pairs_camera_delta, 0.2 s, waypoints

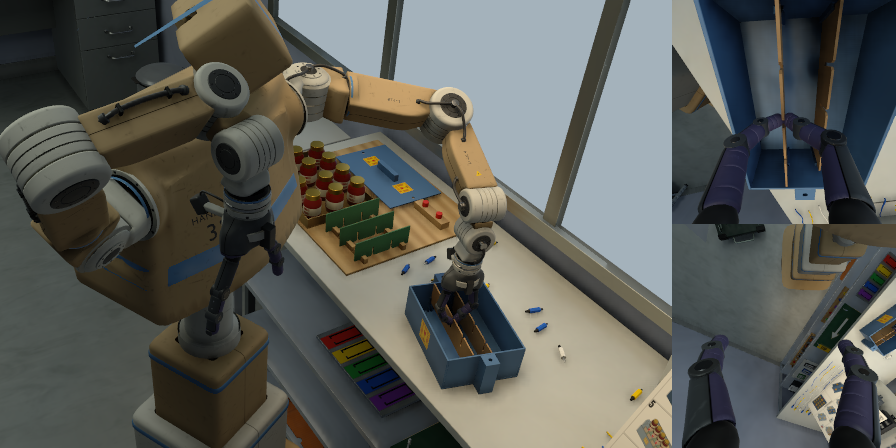R -123 97 1051, -7 80 60, 53 -48 70, 126, tips 0 -74 146, 0 74 147. L 257 207 1665, -9 80 59, 96 -8 26, 0, tips 0 7 146, 0 -7 146. Base. Camera 1222, 7 -80 -59

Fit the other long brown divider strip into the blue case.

R: position x=+0 y=+0 z=+0 | L: position x=-1 y=+18 z=+14 rotation rx=-0.1 ry=+0.1 rz=-0.1 thumb thumb_x=+0 thumb_y=-10 thumb_z=-5 index index_x=+0 index_y=+16 index_z=-8 | base forward=+0 left=+0 turn_left=+0.0
